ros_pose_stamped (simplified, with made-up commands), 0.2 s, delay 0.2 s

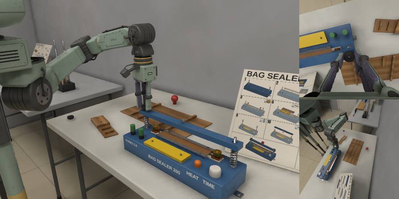R 556 -185 158, 0 0 -100, 21 98 0, 29. Base. Camera 17 -796 462, 64 69 -33, 73 -69 -4
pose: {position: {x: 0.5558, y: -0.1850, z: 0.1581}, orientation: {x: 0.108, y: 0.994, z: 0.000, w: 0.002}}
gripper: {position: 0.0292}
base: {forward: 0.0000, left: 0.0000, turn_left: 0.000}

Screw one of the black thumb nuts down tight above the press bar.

pose: {position: {x: 0.5558, y: -0.1850, z: 0.1592}, orientation: {x: 0.540, y: 0.841, z: -0.001, w: 0.001}}
gripper: {position: 0.0204}
base: {forward: 0.0001, left: 0.0000, turn_left: 0.000}
